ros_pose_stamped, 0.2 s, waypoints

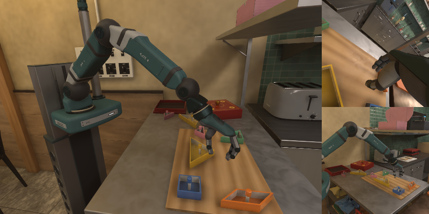R 722 109 99, 0 -5 -100, 98 21 -1, 39, tips 16 20 124, 21 74 126, 4 74 125. Base. Camera 866 -381 431, -58 74 -32, 79 61 -4
pose: {position: {x: 0.7218, y: 0.1094, z: 0.0992}, orientation: {x: 0.627, y: 0.779, z: -0.020, w: 0.018}}
gripper: {position: 0.0392}
thumb: {thumb_x: 0.0155, thumb_y: 0.0197, thumb_z: 0.1244}
index: {index_x: 0.0213, index_y: 0.0737, index_z: 0.1255}
middle: {middle_x: 0.0043, middle_y: 0.0740, middle_z: 0.1253}
base: {forward: 0.0000, left: 0.0000, turn_left: 0.000}

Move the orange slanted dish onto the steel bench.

pose: {position: {x: 0.7744, y: 0.0688, z: 0.0980}, orientation: {x: 0.660, y: 0.751, z: -0.014, w: 0.012}}
thumb: {thumb_x: 0.0155, thumb_y: 0.0198, thumb_z: 0.1244}
index: {index_x: 0.0213, index_y: 0.0739, index_z: 0.1256}
middle: {middle_x: 0.0044, middle_y: 0.0741, middle_z: 0.1252}
